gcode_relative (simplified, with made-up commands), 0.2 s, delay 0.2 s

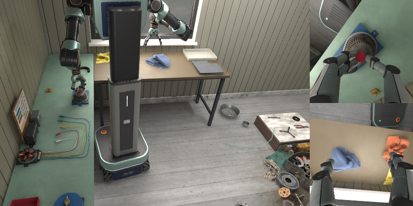R 352 -379 271, 0 0 -100, 0 100 0, 126, tips 0 -75 146, 12 74 147, -12 74 147. L 95 283 89, 0 -1 -100, -50 87 -1, 17, tips 0 18 145, 12 -17 146, -12 -16 146. Base. Camera -1403 370 1123, 72 -34 -61, -37 -93 8

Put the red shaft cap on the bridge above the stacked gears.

T2 G91 G1 X0.0 Y0.4 Z0.2 A0.0 B0.0 C0.0 S2.4
T2 M100 (thumb) 0.0 8.4 3.2
T2 M100 (index) 0.0 -5.9 2.5
T2 M100 (middle) 0.0 -7.5 2.6
